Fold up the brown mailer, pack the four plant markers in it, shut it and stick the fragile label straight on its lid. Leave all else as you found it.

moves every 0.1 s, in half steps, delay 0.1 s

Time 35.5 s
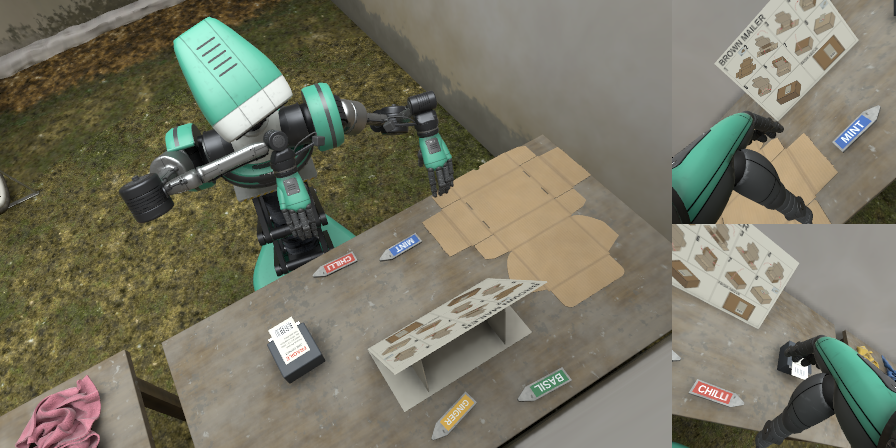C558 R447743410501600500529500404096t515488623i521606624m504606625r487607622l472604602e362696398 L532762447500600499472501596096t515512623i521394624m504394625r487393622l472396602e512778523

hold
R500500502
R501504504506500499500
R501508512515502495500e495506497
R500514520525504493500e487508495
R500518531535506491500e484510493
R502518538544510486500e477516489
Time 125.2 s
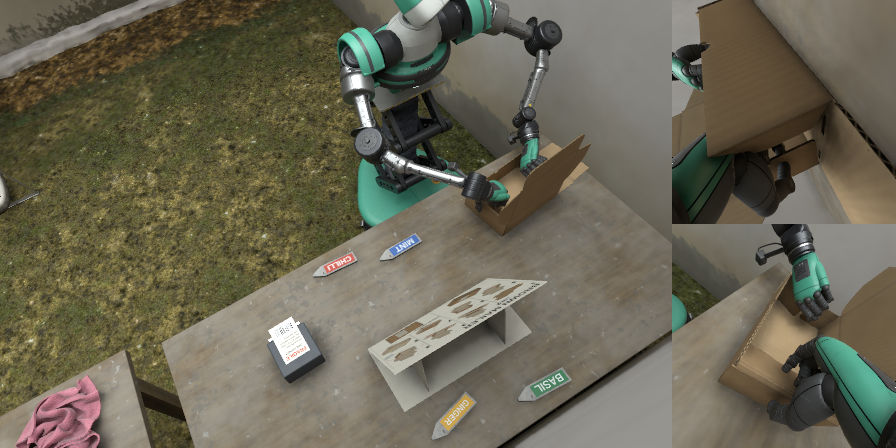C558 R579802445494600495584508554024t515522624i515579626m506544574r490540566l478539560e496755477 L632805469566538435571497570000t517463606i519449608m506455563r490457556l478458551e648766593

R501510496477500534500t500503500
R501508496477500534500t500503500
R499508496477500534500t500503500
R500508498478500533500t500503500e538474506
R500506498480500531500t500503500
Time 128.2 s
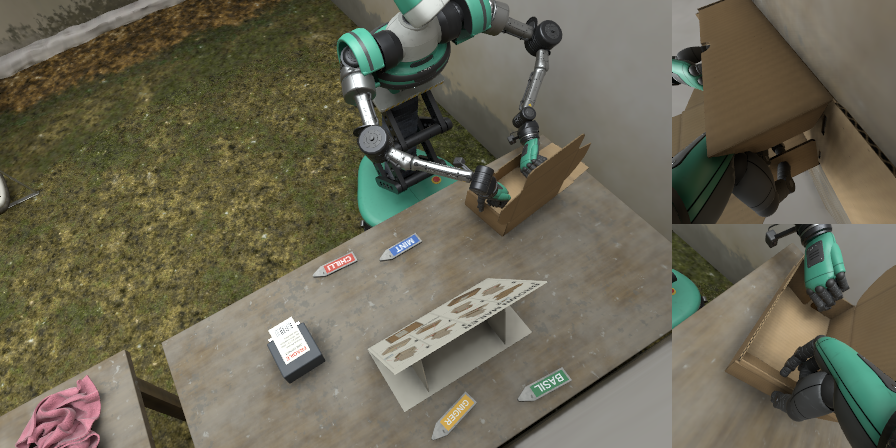C558 R578803445485598490583518553007t515536624i516571625m506544566r490542558l478541553e498754477 L632805469566538435571497570000t517463606i519449608m506455563r490457556l478458551e648766593

R505508503472500541500t503521492i501487497m500500501l501499501e546468504
R504508501473500538500t503520492i501487497r500500501e544470507
R502508500478500531500t503521492i502486497
R500508498482500528500t503522491i502485496
R500508498485500524500t503523491i502484496
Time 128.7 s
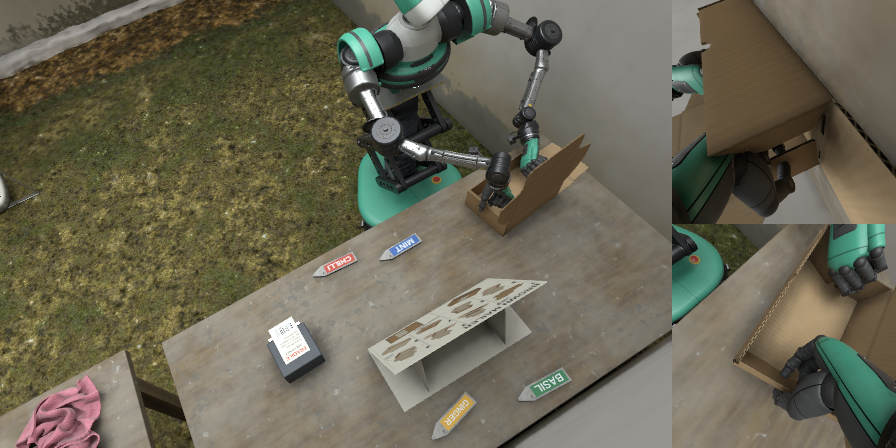C558 R577803444458586472573550547002t515539623i515569624m506544566r490542559l479540554e508748478 L632805469566538435571497570000t517463606i519449608m506455563r490457556l478458551e648766593

R500510498486500519500i502482495 L502518502492500493500
R500510498491500514500t504524490i503481495m500500499r500500499l500501499
hold
R500512498t504526488i503479494
R500512498t503527488i503478493
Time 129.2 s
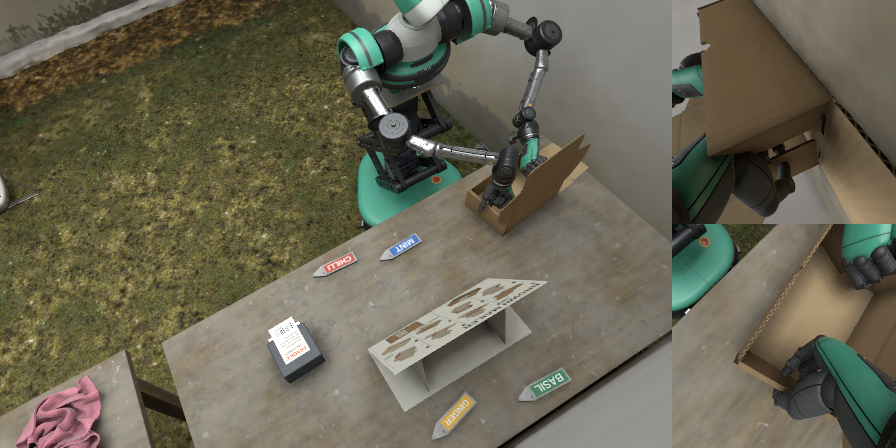C558 R577803444451581468568559544003t515539623i515569624m506544566r490542558l479541553e511747479 L632805469566538435571497570000t517463606i519449608m506455563r490457556l478458551e648766593

Rt503528487i503477493
Rt504528487i504476492m500501499r499501499
hold
R500518498t504529486i504474491l500500499
R500526498
R500526498t504531485i504473490m500500499r500500499
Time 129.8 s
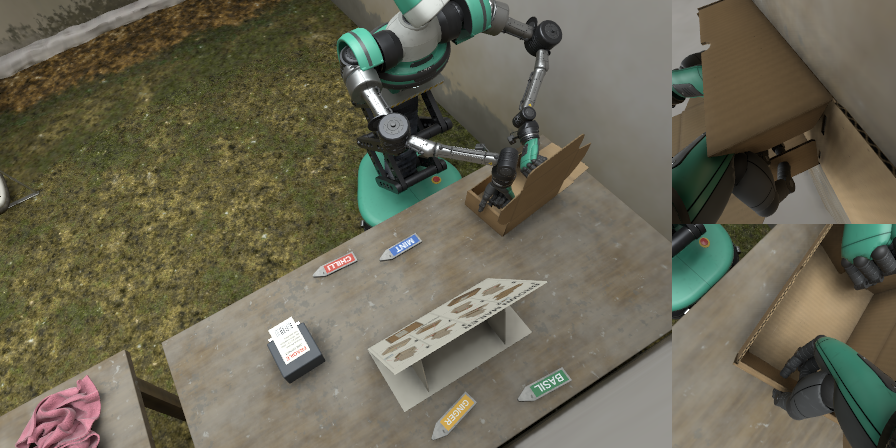C558 R577804444451581468568558544003t515539623i515568623m506545565r489543557l478541552e511748479 L632805469566538435571497570000t517463606i519449608m506455563r490457556l478458551e648766593

R499526496t505533483i505472489
hold
hold
hold
R497518495507502492500
R495510495518502478500
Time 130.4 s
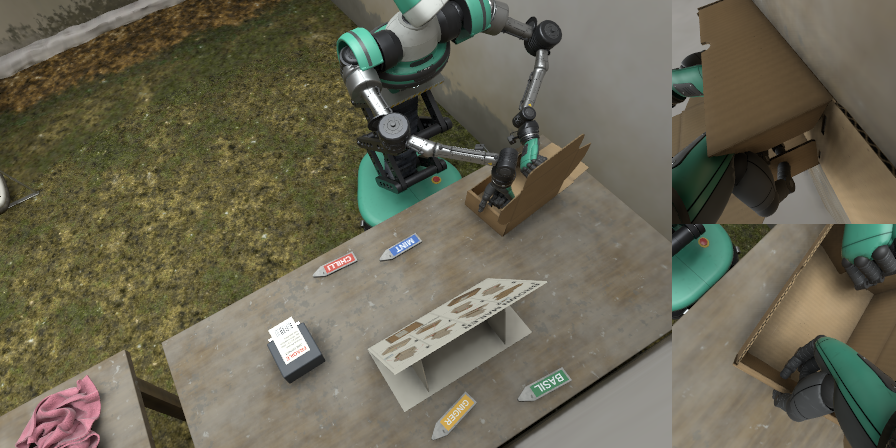C558 R577804444452582468568558545003t515538623i515567623m506545564r490542557l478541552e509748479 L632805469566538435571497570000t517463606i519449608m506455563r490457556l478458551e648766593

R493504495524500468500
R495498495525500466500t504530485i504472489m500500499r500501499l500501499
R495494497527500464500
R495492497527500462500
R495492497527500462500t502530483i493475489e457522499
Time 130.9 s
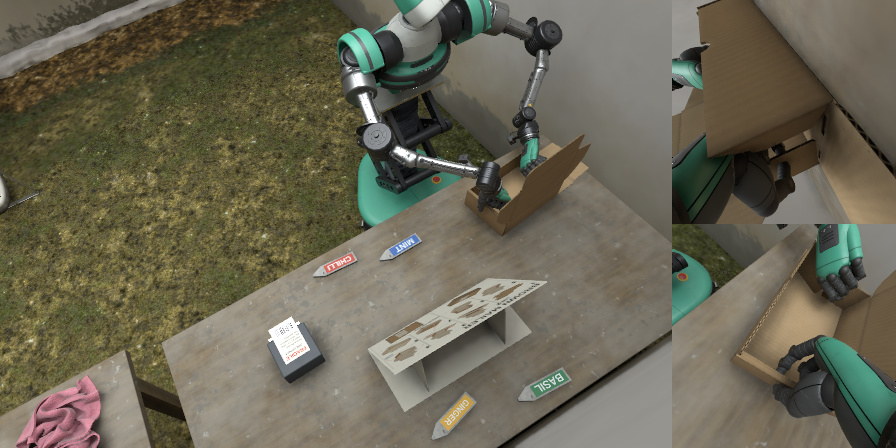C558 R576803444482598488582522553000t519543622i529562623m506545563r490543556l478542551e496755477 L631805469566538435571497570000t517463606i519449608m506455563r490457556l478458551e648766593

R493494495528500461500e464524504
R495496495530500459500
R494498493530500459500t507531483i501476489
R494500491530500459500
R494500491528500461500
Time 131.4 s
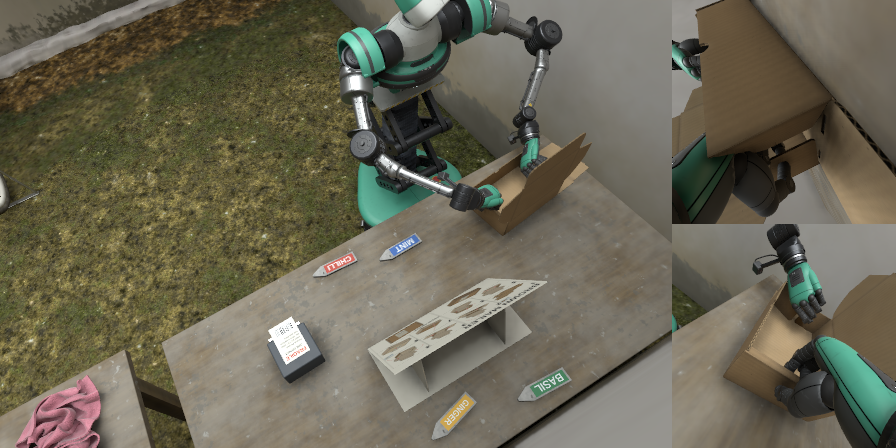C558 R576802444517598510582480553000t515543623i520562624m506546563r490543556l478542551e489762479 L632805469566538435571497570000t517463606i519449608m506455563r490457556l478458551e648766593

R495510495519500473500
R500520498t506530483i499474487
R502526502
R502526502
R504532501499500506500i505475489
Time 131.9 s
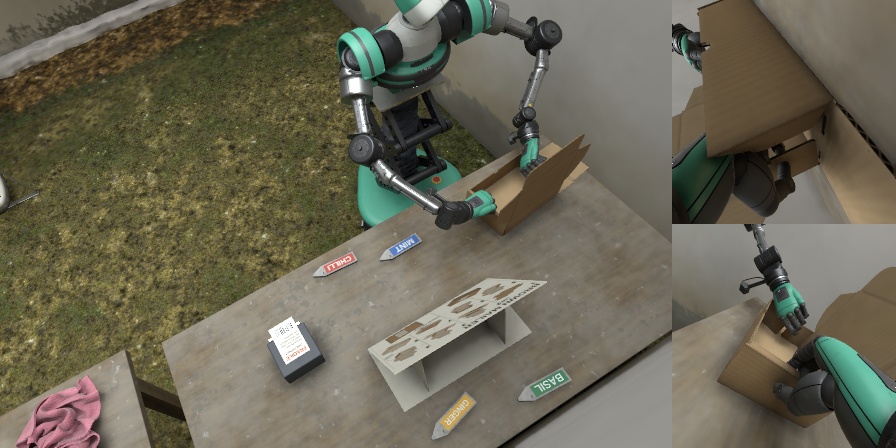C558 R575804443533592520577462551000t516544622i515563624m507546564r490543556l478542551e489765480 L632805469566538435571497570000t517463606i519449608m506455563r490457556l478458551e648766593

R504536501496500511500t504529483i505475488
R507538503493500516500
R507538503491500522500
R507540505487500527500
R509542504486500530500e505488495
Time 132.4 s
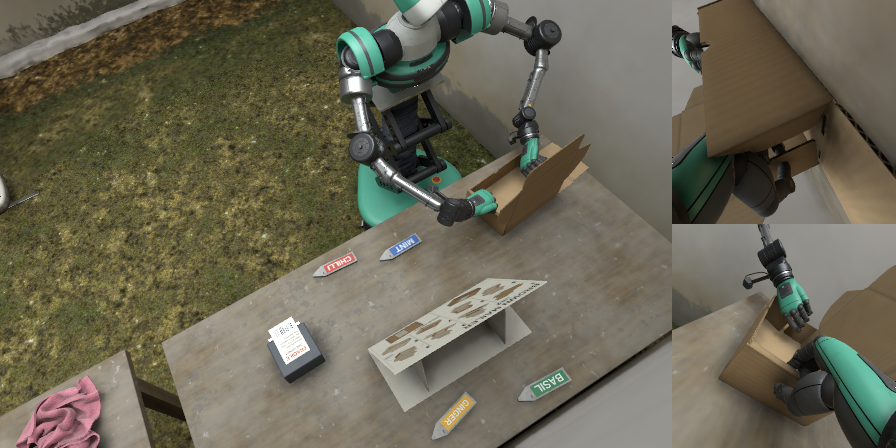C558 R575804443525596514580472553000t516545622i516563624m507546562r490543556l478542551e490763479 L632805469566538435571497570000t517463606i519449608m506455563r490457556l478458551e648766592

R507542505491502522500e505492497
Re506502501
hold
hold
R502538502506498501500t503527485i503478490
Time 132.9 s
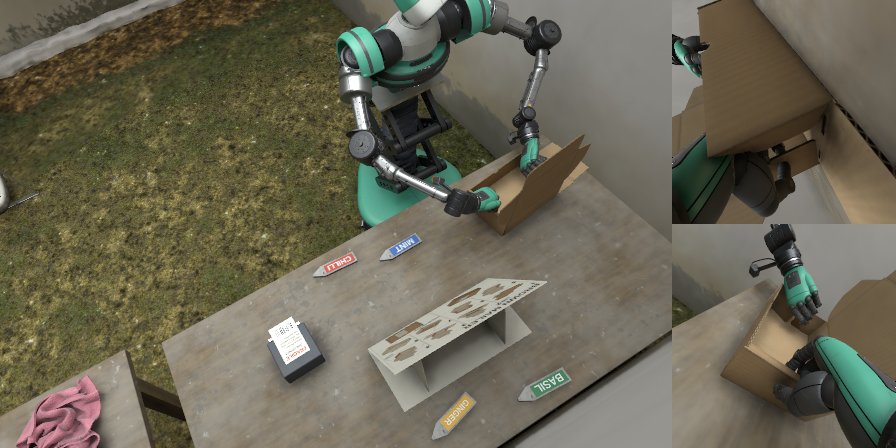C558 R576803443517598508582481553000t516544622i516562623m507545560r490543556l478542551e489761478 L632805469566538435571497570000t517463606i519449608m506455563r490457556l478458551e648766593

R502534500512498491500t503524488i503482493
R500532498519500482500t502522489i503485494
R500532498520500479500t502520491i503486495
R502534500512500489500t502518491i502487495
R504536501501500504500t501517492i501487495
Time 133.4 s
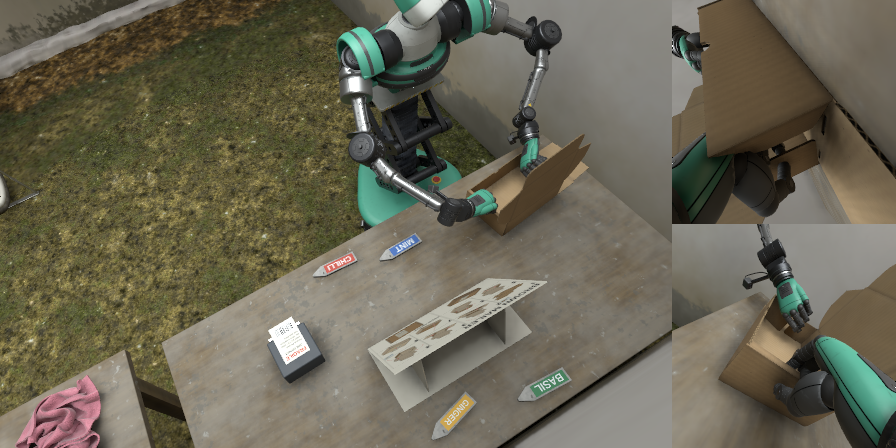C558 R575804443532593519577463551000t516544622i517563624m506546564r490543556l478542551e490765480 L632805469566538435571497570000t517463606i519449608m506455563r490457556l478458551e648766593

R507538503493500516500i501488496
R507540505491500522500t501516494
R509540506488502529500t501515494i501488496
R509542506486502530500i501489496
R507544505491500522500
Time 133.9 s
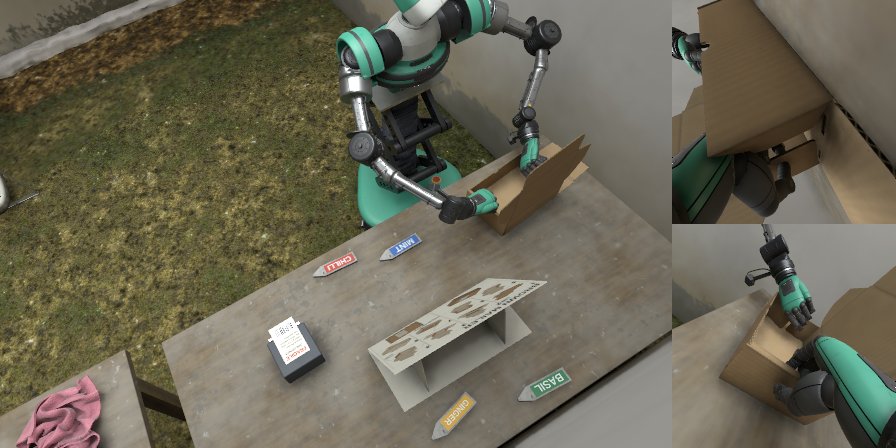C558 R576803443521597511581476553000t516544623i517563624m507545561r490543556l478542551e489762479 L632805469566538435571497570000t517463606i519449608m506455563r490457556l478458551e648766593

hold
hold
R502544502506500501500t501514494i501491497
R502544500511500496500t501513495i501493498
R502546502506500501500t500512495i500494498
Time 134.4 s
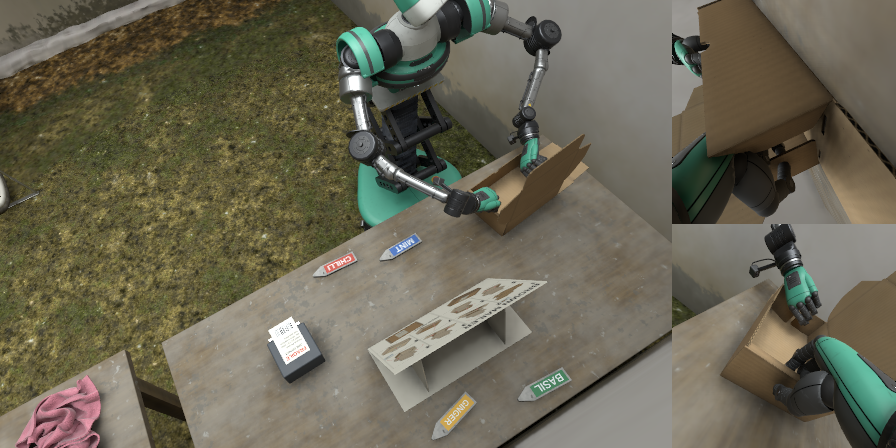C558 R576803443520597510582478553000t516543623i517562624m507545560r490543556l478542551e489763479 L632805469566538435571497570000t517463606i519449608m506455563r490457556l478458551e648766593

R505548503499500513500t500511495i500495498
R507548503492500520500t500510496
R507550505491500524500i500496499
R507552505491500524500
R505552505491500524500t500510496
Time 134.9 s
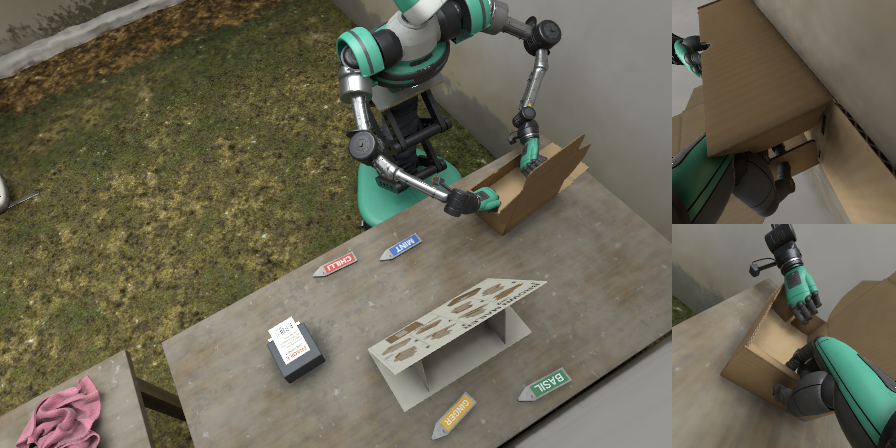C558 R576803443514599506583485554000t517543623i516563623m507545559r490543556l478542551e490761478 L632805469566538435571497570000t517463606i519449608m506455563r490457556l478458551e648766593

R505552503
R502552502499500515500t500510496
hold
Ri500498499
R502550502504500507500t500508497m500500502
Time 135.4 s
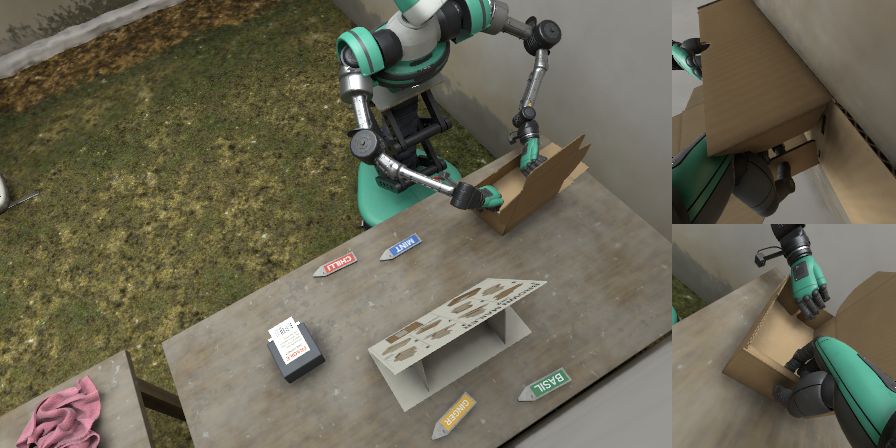C558 R576804443508600501584492554000t517542623i516562623m507545558r490543556l478542551e491760478 L632805469566538435571497570000t517463606i519449608m506455563r490457556l478458551e648766593

R502536502507500503500t500503499i500499500
R502522502508500500500t500499500i500501500m500500501e500502500
R502506502508500500500i500502501
R505494503503500503500t500500499i500502500
R507488505494500511500i500501500
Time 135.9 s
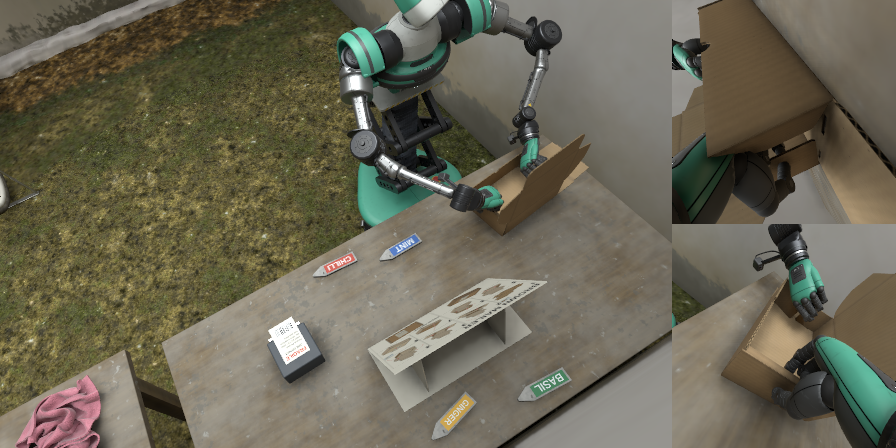C558 R577803444510599505583489554002t516538624i516565624m507545558r490543556l478542551e490760478 L632805469566538435571497570000t517463606i519449608m506455563r490457556l478458551e648766593

R509488506488500521500t501500500i500501500m500500502r500499501l500500501
R509494504485500526500t501501499
R509500502485500524500r500500501
R506502501489500515500t501503499i501498500
R502500500495500507500t501504499
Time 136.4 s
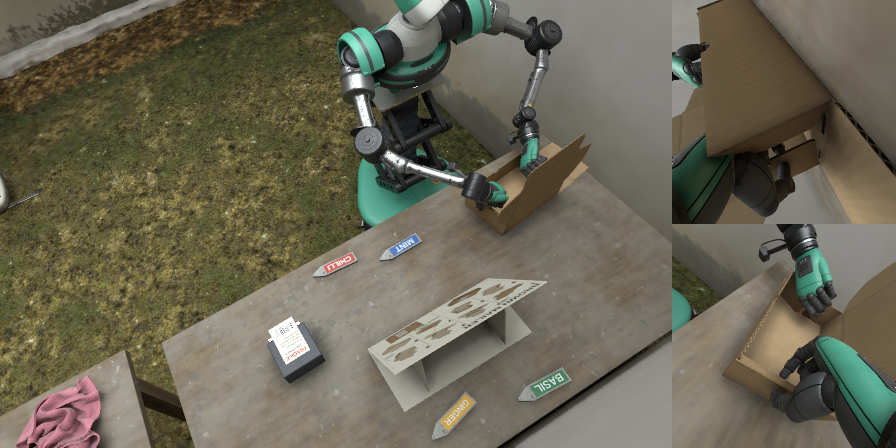C558 R578801445493600495584509554007t516534624i516567624m507545561r490543557l478542552e494755477 L632805469566538435571497570000t517463606i519449608m506455563r490457556l478458551e648766593

R502502498t501505499
Ri500497499
Rt500505499
Rt500506498i500496498
hold
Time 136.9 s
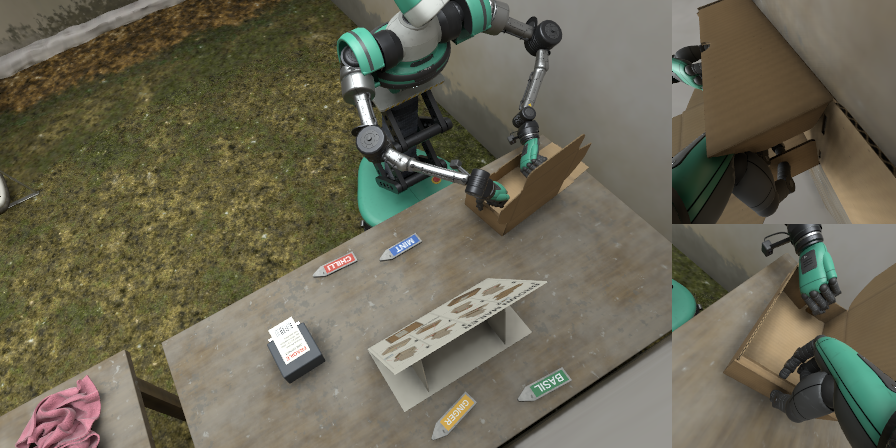C558 R578801445491599494583510554006t517535624i516567624m507545561r490543557l478542552e495755477 L632805469566538435571497570000t517463606i519449608m506455563r490457556l478458551e648766593

R502504500t500506498
Rt500506498i501496500
Rt499501500i500502502m500499513r500497508l501497508
R504504499t499505499i500498501m500499511r500498507l501497506
Rt500506498i500496499m500500505r500499501l501499501
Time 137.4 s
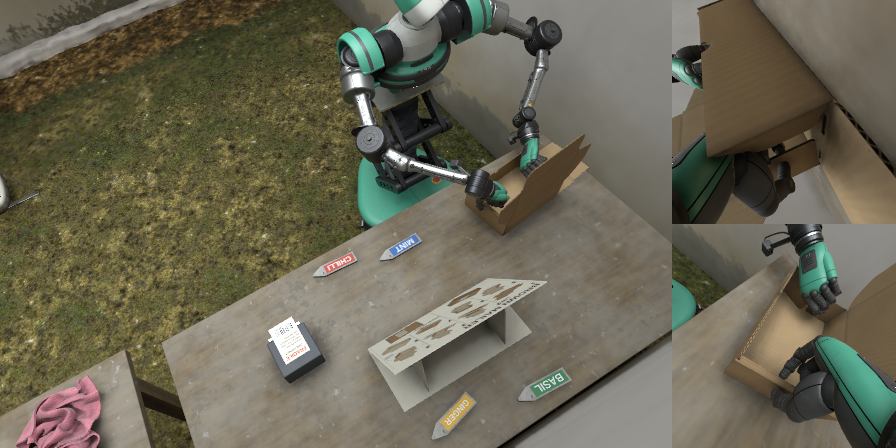C558 R577801445491599494583510554006t516535624i516568625m507543567r490541561l478540556e495755477 L632805469566538435571497570000t517463606i519449608m506455563r490457556l478458551e648766593

Rt500504498i500498499m500500497
R504506501495500507500t501514496i501490498
R507508503489500517500t502525490i503478493m500500498r500501498l500501498
R509512504483500526500t504534484i505470487m500501498r500501498
R509514506480500531500t504533483m500501498r500501498l500501498
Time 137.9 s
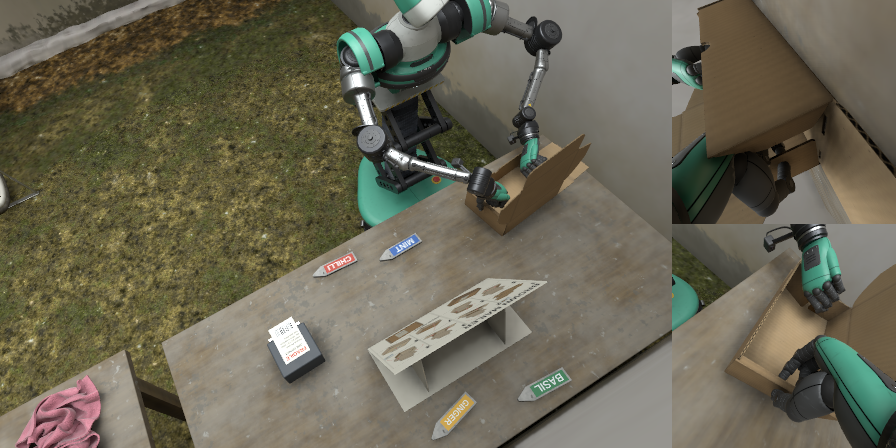C558 R577802444484598490582519553000t516538623i517558623m507544567r490541559l478541554e498753477 L631805469566538435571497570000t517463606i519449608m506455563r490457556l478458551e648766593

R509514504478500533500t504534482m500500497r500501498l500501498
R507516503477500534500t505535481i504479490m500501498r500501498
R504516501478500533500m500501498r500501498
R502516498480500531500t505535482
R502518498484500528500
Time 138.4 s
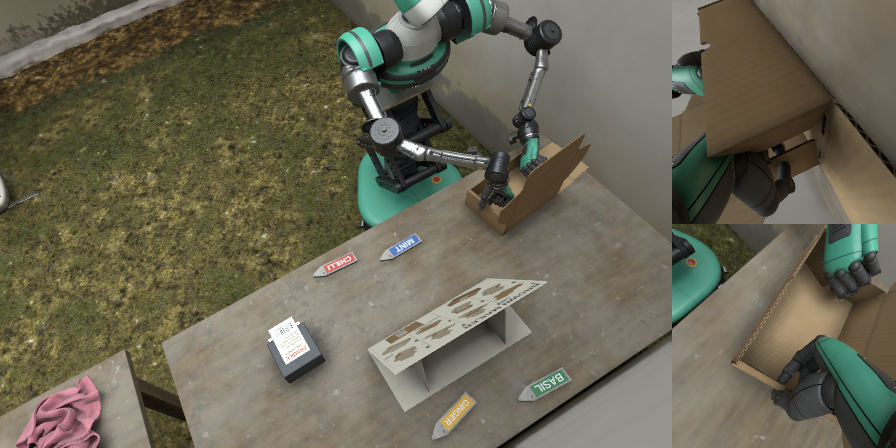C558 R578802445460587473574548547000t516536624i517557622m507545563r490543557l478542552e508748478 L632805469566538435571497570000t517463606i519449608m506455563r490457556l478458551e648766593

R499520496483500526500
R497520497486500521500i503479491l500500499
R497520495490502519500t504540480i503480492
hold
Ri503477490
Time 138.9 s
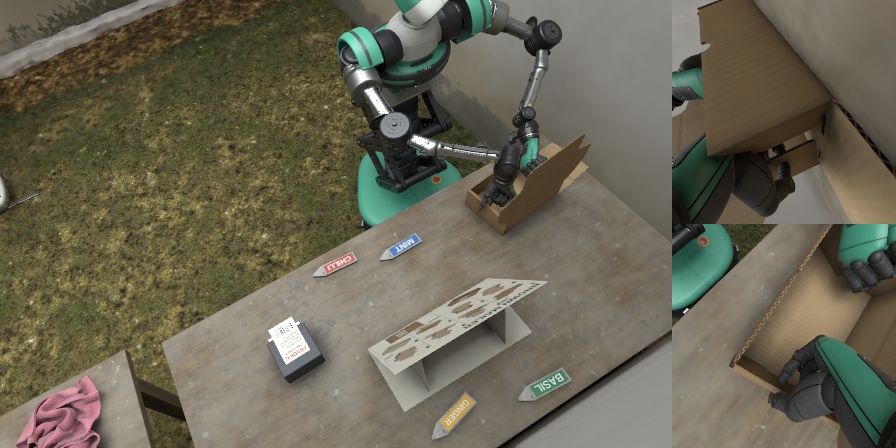C558 R578803445450580467567560544005t517531625i518557621m507545563r490543556l478542551e513747480 L632805469566538435571497570000t517463606i519449608m506455563r490457556l478458551e648766593

hold
hold
hold
R492514491505502495500t503538483i503481493e480500492
R490510492516502478500t503535485i503484494
R488508492524502468500t502531487i502486495
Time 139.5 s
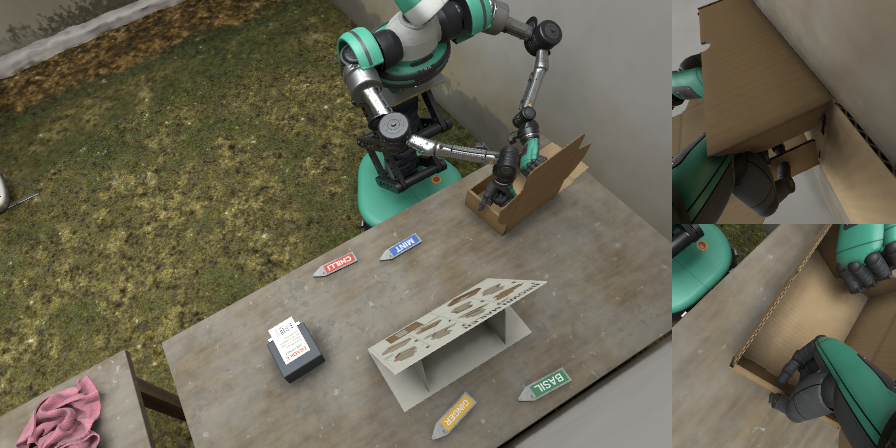C558 R578802445458586472573550547000t518536624i519558622m507545563r490543556l478542551e507748478 L632805469566538435571497570000t517463606i519449608m506455563r490457556l478458551e648766593

R489508494525500466500t500524491i499486495
R493506495527500465500t501519493i500487495
R492504493529500463500t501517494i501486495
R494504493528500461500t503516494i503485494
R494504493530500459500
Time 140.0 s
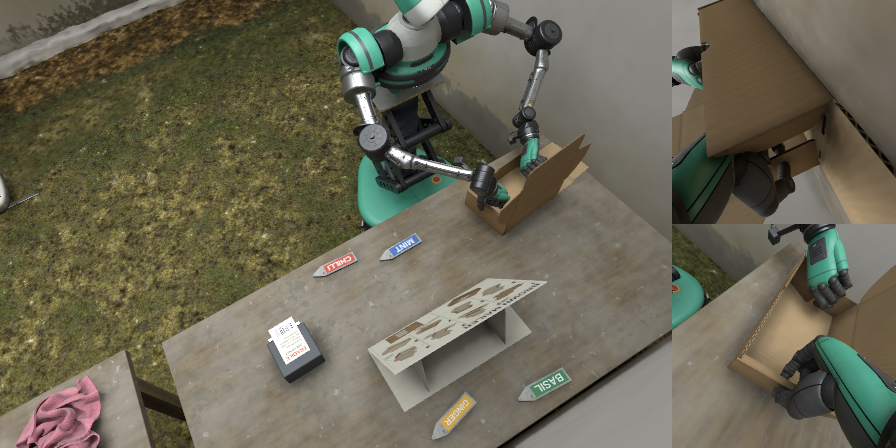C558 R577802444491599493583511554000t516540623i516559623m507545563r490543556l478542551e494755477 L632805469566538435571497570000t517463606i519449608m506455563r490457556l478458551e648766593

R494502493530500459500t502514495
R495502495530500459500
R495502495530500457500
R495502495528500459500
R499512496519500473500
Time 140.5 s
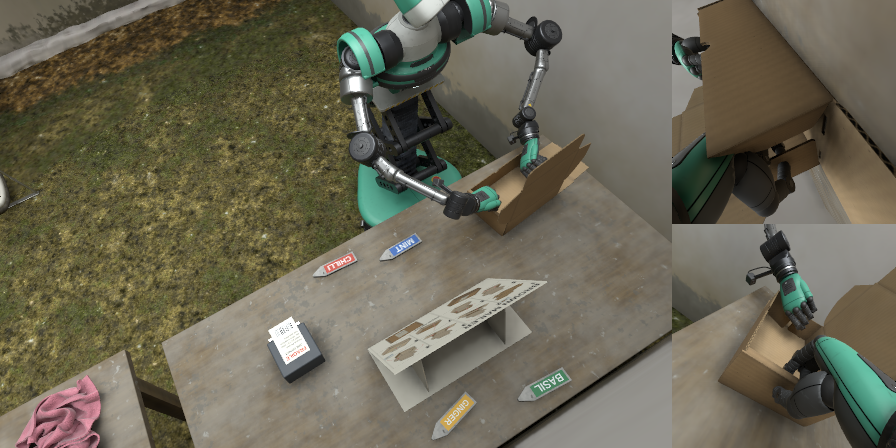C558 R576802444527595517579468552000t516541623i517560624m507545563r490543556l478542551e489764479 L632805469566538435571497570000t517463606i519449608m506455563r490457556l478458551e648766593

R502522500t503512496e503508503
R504530501
R504538501
R505542503499500504500t502509497
R507544503496500509500t501515493i501487495
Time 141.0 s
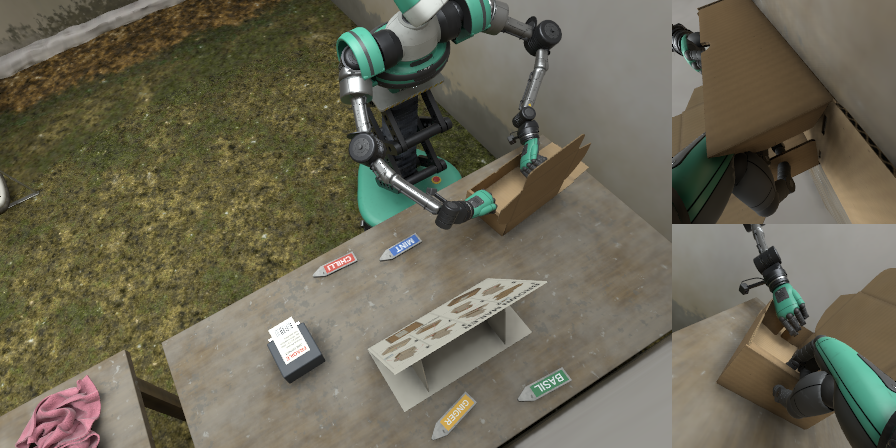C558 R576804443533593519577462551000t516542623i517561624m507545563r490543556l478542551e489765480 L632805469566538435571497570000t517463606i519449608m506455563r490457556l478458551e648766593

R507544505494500518500
R509546504489500523500t501515494
R509546506485500528500
R509548506486500530500
R509548506493500524500
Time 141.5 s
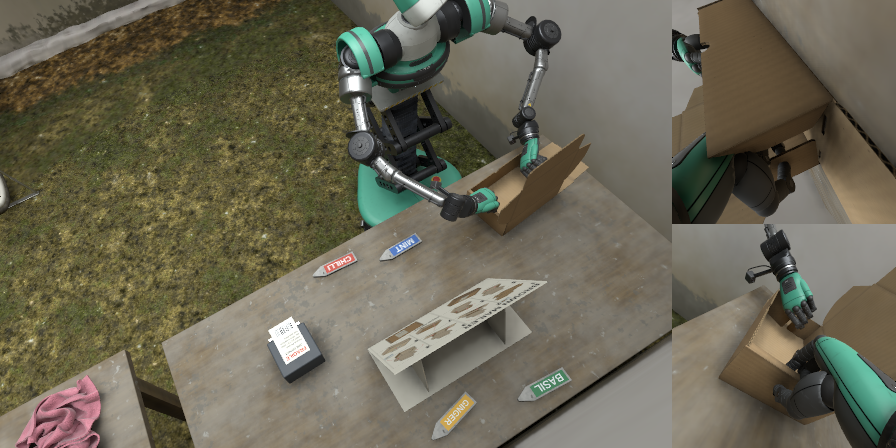C558 R576803444520598510582478553000t516542622i516561623m507545560r490543556l478542551e489762479 L632805469566538435571497570000t517463606i519449608m506455563r490457556l478458551e648766593

R507550505497500515500
hold
hold
R504542501505498503500t502519491i503484494l501500500 L502516500
R502534502508498498500t503526488i504478491 L503514497t503482488i504517486
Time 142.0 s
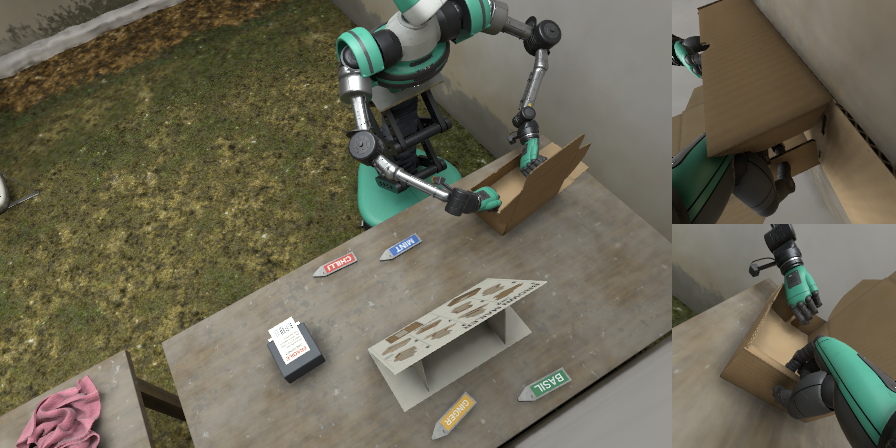C558 R576804444517598508582481554000t516542622i517560623m507545560r490543556l478542551e490761478 L632805469566538435571497570000t517463606i519449608m506455563r490457556l478458551e648766593

R504528501508500498500t503526487i504477490 L503510497
R505524503506500501500t503527487 L505508497495500495500
R505530503
R507536503
R507542503499500506500
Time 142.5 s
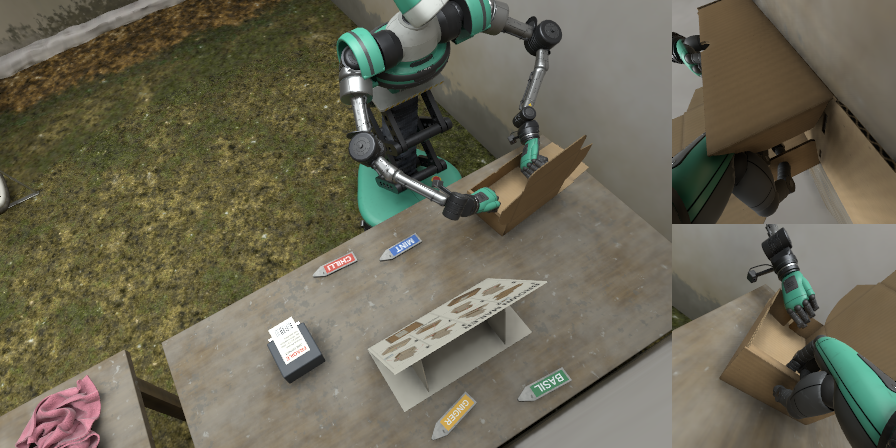C558 R576803444521597512581476553000t516542622i516560623m507545561r490543556l478542551e490762479 L632805469566537435571497570000t517463606i519449608m506455563r490457556l478458551e648766593

R507548503496500511500 Lt503483489i504516487
R507550505493500516500
R507552505492500520500
R507552503496500517500
hold
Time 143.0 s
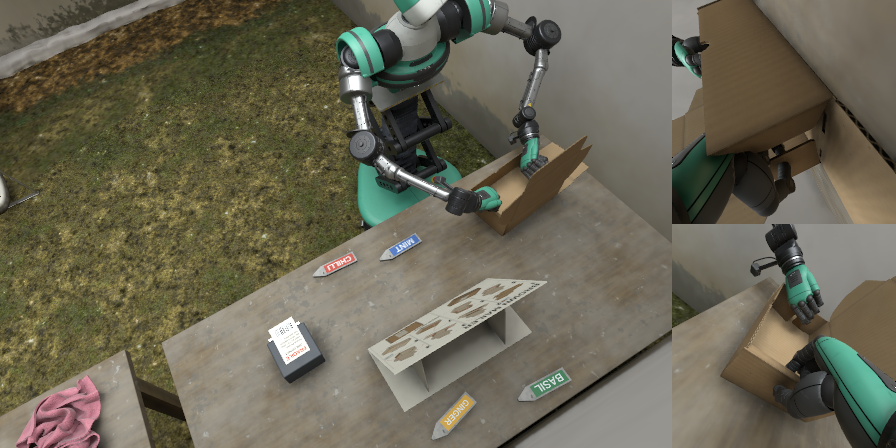C558 R576804444514599506583485554000t516542622i516560623m507545560r490543556l478542551e490761478 L632805469566537435571497570000t517463606i519449608m506455563r490457556l478458551e648766593

hold
R500546500511500494500t503524488i504480491
R495544495520500479500t502521490i503483493
R495544495522500479500t502519492i503485495
R495544495516500486500t502516493i502487495
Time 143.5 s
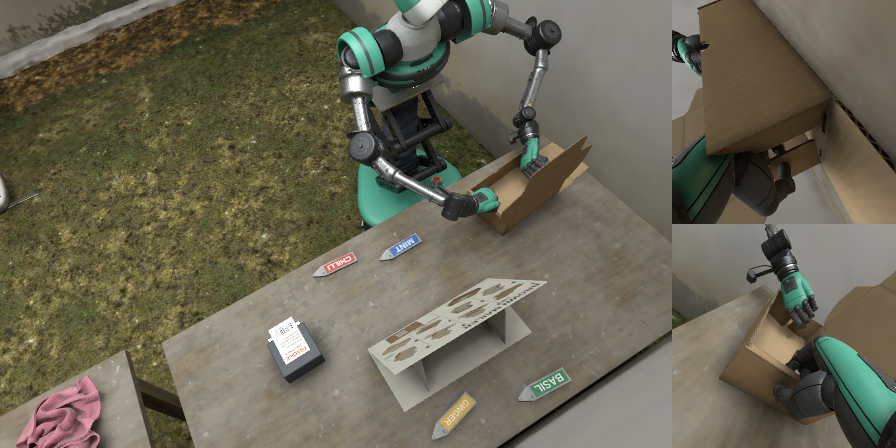C558 R576804444527595515580470552000t516542622i516561624m507547563r490543556l478542551e489764479 L632805469566537435571497570000t517463606i519449608m506455563r490457556l478458551e648766593

R499546496503500503500t502515494i502487495
R502546500494500518500t501513495i501488496e506496499
R502548502489500527500i501488496e505490497
R502550502489502527500t501512496
R502550500491502524500t501511496i502489497
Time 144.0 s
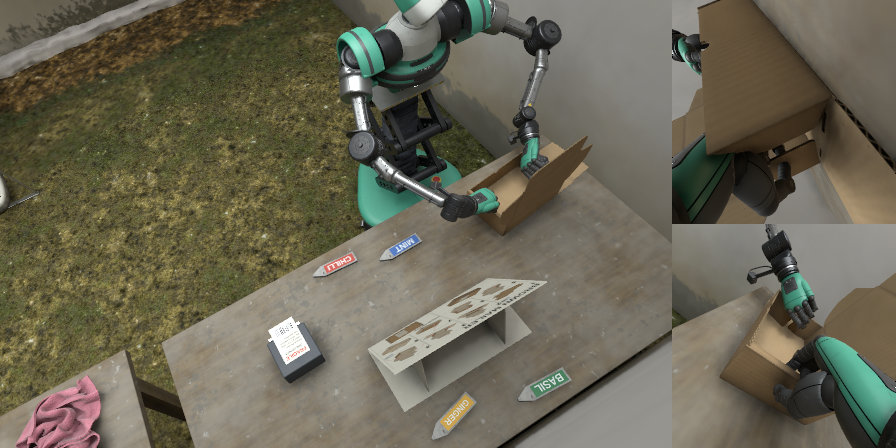C558 R576804443520597510581478554000t516542622i516561624m507546561r490543556l478542551e489762478 L632805469566537435571497570000t517463606i519449608m506455563r490457556l478458551e648766593

R502552500492500522500
Ri501490497
hold
hold
L503508495507500505500t501491495i502509494
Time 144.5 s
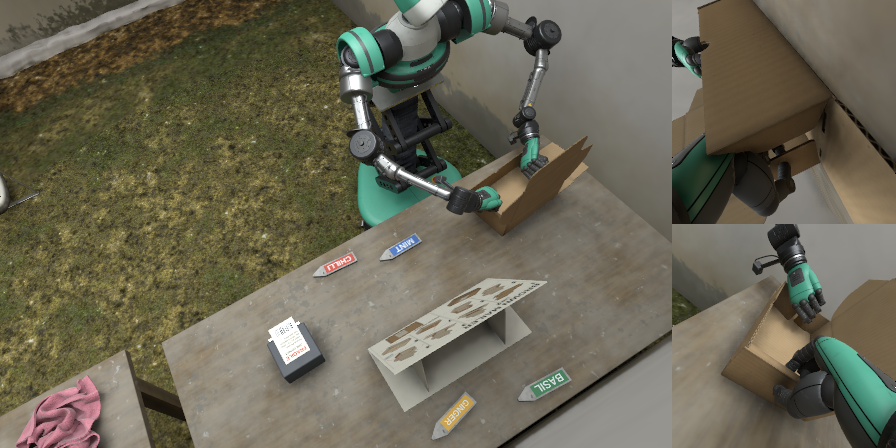C558 R576804443514599506582485555000t516542622i516561624m507546560r490543556l478542551e490760478 L632805469566537435571497570000t517463606i519449608m506455563r490457556l478458551e648766593

L503504493517500511500t500500499i500501500
L505500493524498517500t500501500i500499500
L505496493529498520500t500502500i500498500e517444474
L505484495534500525500t500502500i500497500
L503470497536500527500t500503500
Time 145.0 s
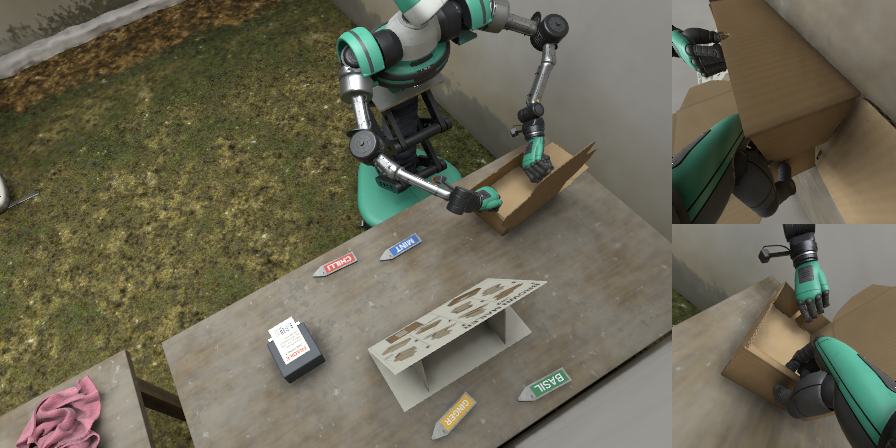C558 R576804443514599506582485555000t516542622i516561624m507546560r490543556l478542551e490760478 L632804470559559445572492569000t517466606i519447608m506455563r490457556l478458551e651755587

L492454502530500524500t500508501i498490500m500501504r500502503l500501503
L482446504523500522500t500510501i498485500m500501506r500503504
L477458499526500527500t499513500i498483499m500500506r500502507l501502506
L477476489532500534500t500508499m500500506l500501503
L476490483535500540500t500503499m500501505r500500504l500500503
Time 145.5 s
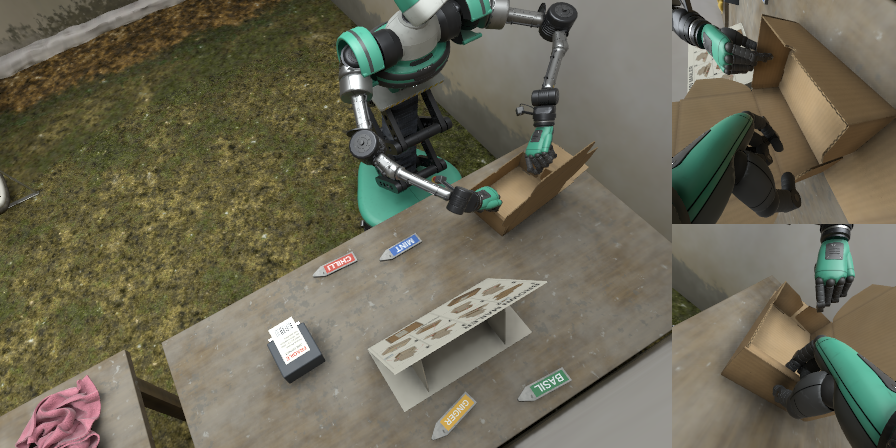C558 R576804443514599506582485555000t516542622i516561624m507546560r490543556l478542551e490760478 L626793472543582462574492567022t516480607i517429608m506456570r490460563l478460556e652744582

L473496481535500541500t500499500m500501504r500500502l500500502
L473500481535500541500r500500502
L473502479535500540500
L466510475535500540500r500500501l501500501
L458520468532500536500
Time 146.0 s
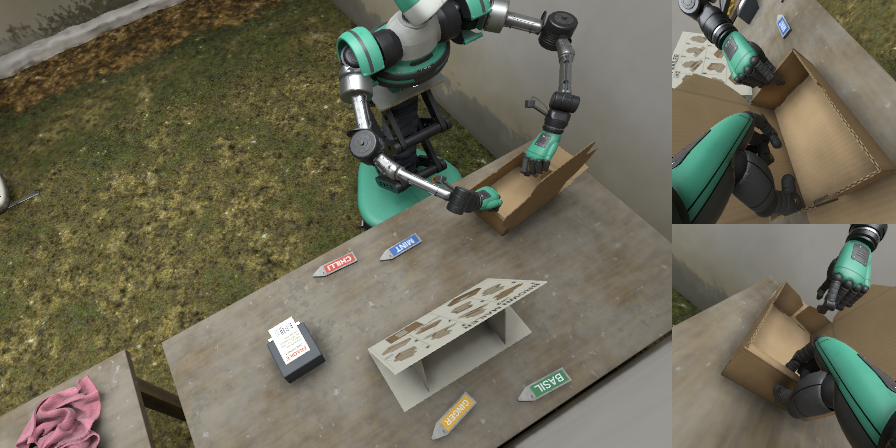C558 R576804443514599506582485555000t516542622i516561624m507546560r490543556l478542551e490760478 L617792469512599490576497565022t516479607i517427607m506457574r490460566l478460558e648745568

L455534461523500524500
L458542458l500501501
L475532469
L492518483
hold
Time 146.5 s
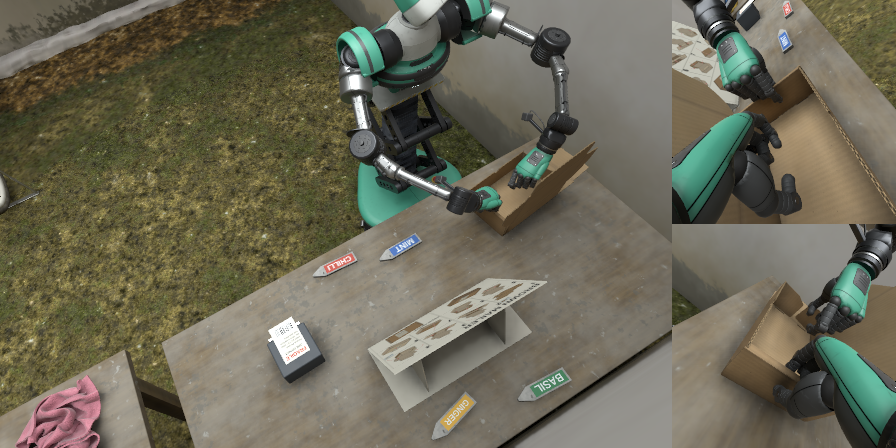C558 R576804443514599506582485555000t516542622i516561624m507546560r490543556l478542551e490760478 L608798463502600501577498564022t516479607i517427607m506457574r490460566l479461560e641748557

L503506495500500502500
hold
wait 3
L507508492
L509508494
hold
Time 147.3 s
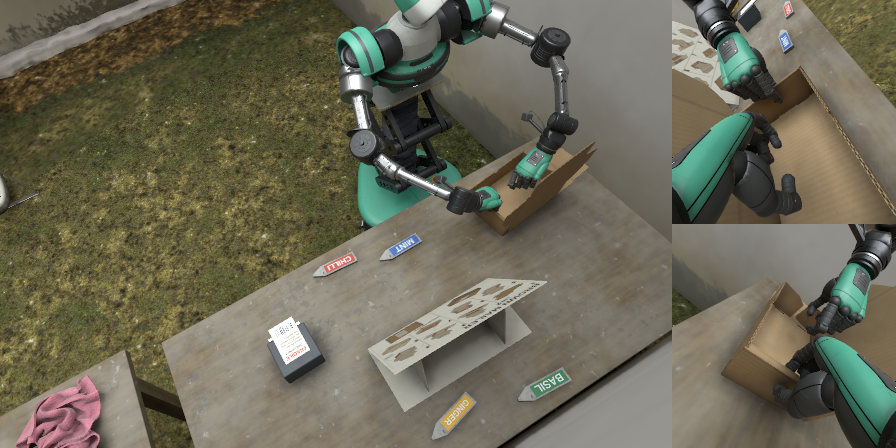C558 R576804443514599506582485555000t516542622i516561624m507546560r490543556l478542551e490760478 L608798463501600500577499564022t516479607i517427607m506457574r490460566l479461560e641749557

hold
hold
R498550498508502500500t500509497i501493498
R498548498511502496500t500507498i501495499
R500550500t500505498i501497499
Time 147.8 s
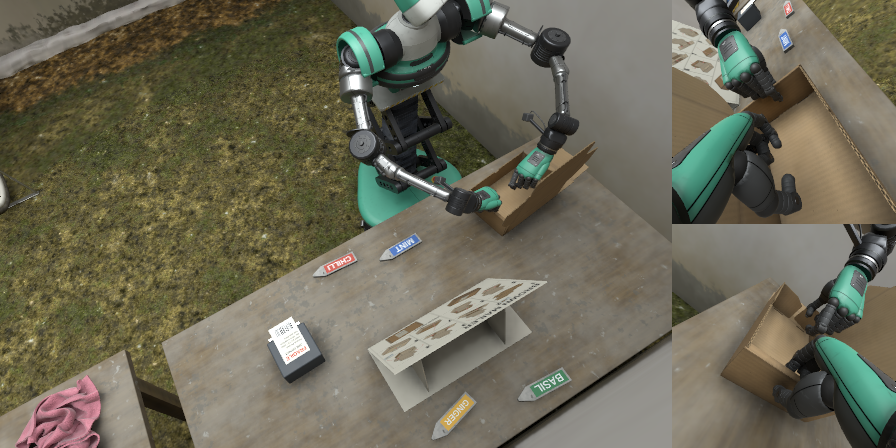C558 R576804444518598509582480554000t516541623i516561624m507546560r490543556l478542551e489761478 L608798463501600501577499564022t516479607i517427607m506457574r490460566l479461560e641749557

R500552500502500508500t500504499i500498500
R502554500497500515500t500504499i500499500
R502554500497500517500t500504499i499500500
R500554500497500517500t500504499l500500501
R500556500497500517500t500504499i500501500m500499505r500500501
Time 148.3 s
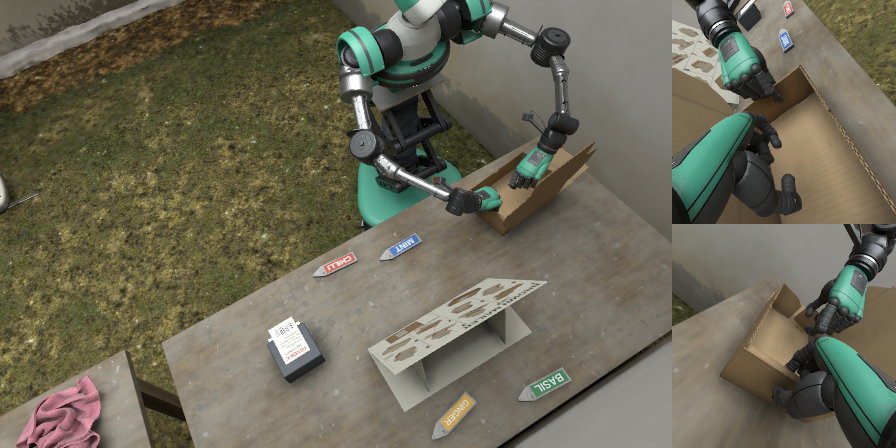C558 R577804444515599506582484554000t516539623i516561624m507545559r490543556l478542551e490761478 L608798463501600500577499564022t516479607i517427607m506457574r490460566l479461560e641749557

hold
Rt499504499i500501500m499500507l501499501
Rm499500507r500499501
Rt500504499
Rm500500508l500500501
hold
Ri500501500r500500501
R505506493500500500500
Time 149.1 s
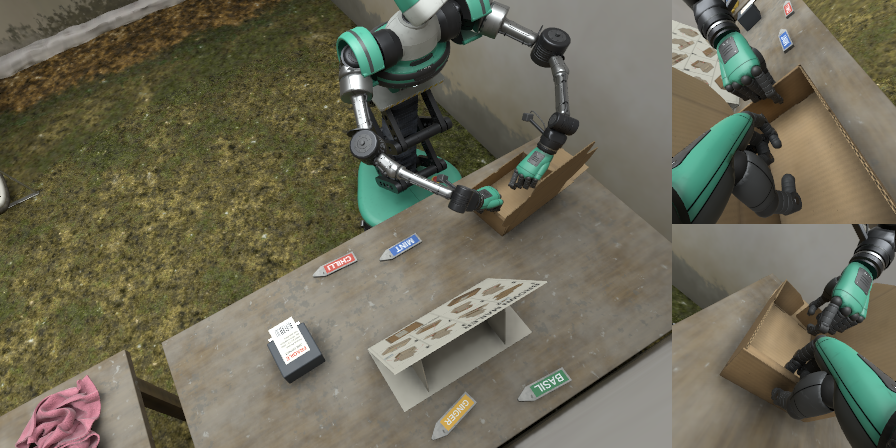C558 R577804444513599504583487555000t516538624i516563624m507544558r490542558l478541553e490760478 L608798463501600500577499564022t516479607i517427607m506457574r490460566l479461560e641749557

hold
R505508495502500502500i500499500m500500505
hold
hold
R491538504503502505500 L497500503
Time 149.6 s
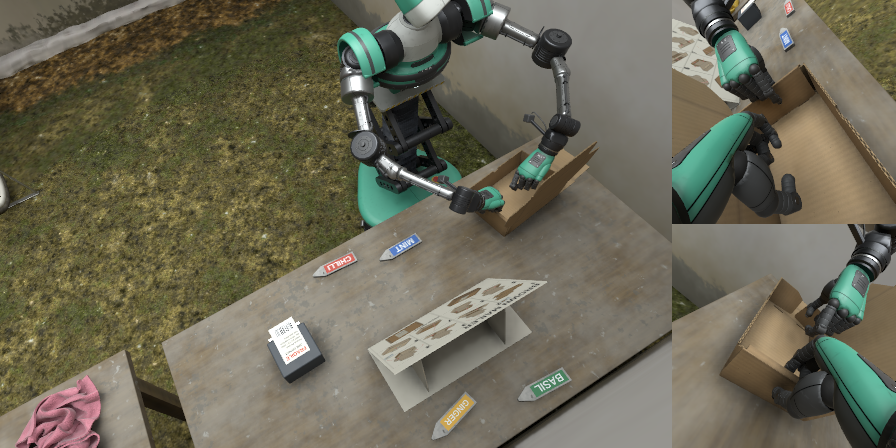C558 R578803443514599505583486555000t516539624i515565625m507544564r490542559l478541553e491760478 L609798463501600501577499564022t516479607i517427607m506457574r490460566l479461560e641749557

R485560507506502507500 L493500504
R483564508504500511500
R485562507501498514500
R487562505499500515500
Rt501505499
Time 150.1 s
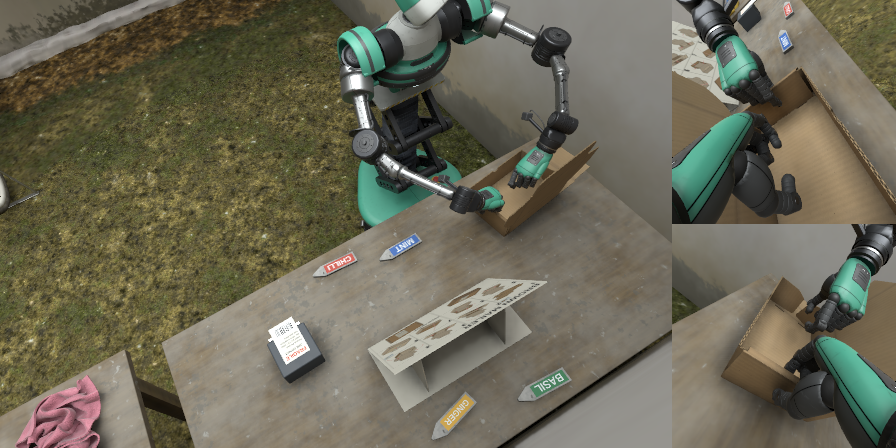C558 R578804443512599505583488554002t514538624i516563624m507545561r490542559l478541553e492760478 L608798464501600501577499564022t516479607i517427607m506457574r490460566l479461560e641749558

hold
hold
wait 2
L499502494
L497500495
hold
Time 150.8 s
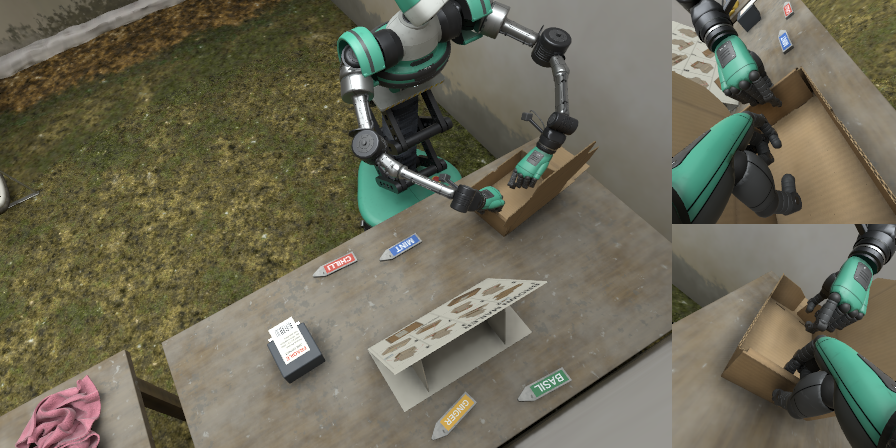C558 R578804443511599505584488554002t514538624i516563624m507545561r490542559l478541553e491760478 L607798464501600501577499564022t516479607i517427607m506457574r490460566l479461560e641749558

hold
hold
R488548501510498498500t501507498i500498500
R491538496516496488500t502513496i501492498
R491530494519498482500t503518493i502487496m500499504r500500499
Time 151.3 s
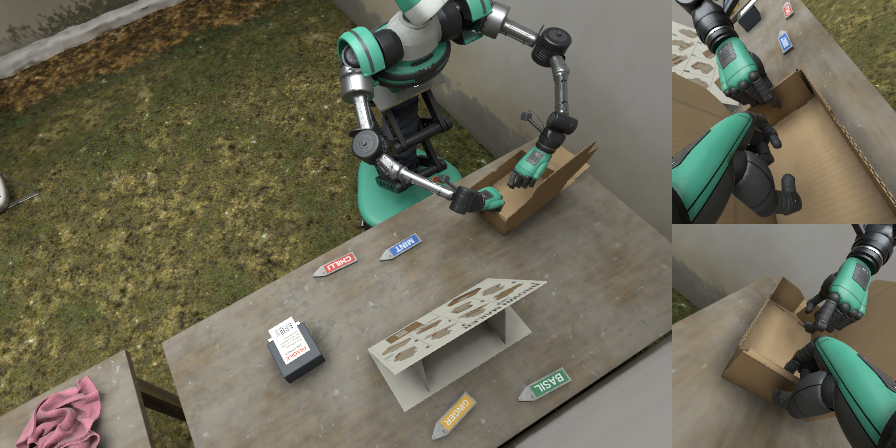C558 R578804443516598509582482554001t514538624i516562624m507546562r490542559l478541553e492761479 L607798464501600501577499564022t516479607i517427607m506457574r490460566l479461560e641749558

R491526496519500482500m500499502r499501498l500501499
R491532496517500484500t503519493i502487496l500501498
R496540499512500489500m500499500r500501498
R498546502506500499500
R501550504502500508500
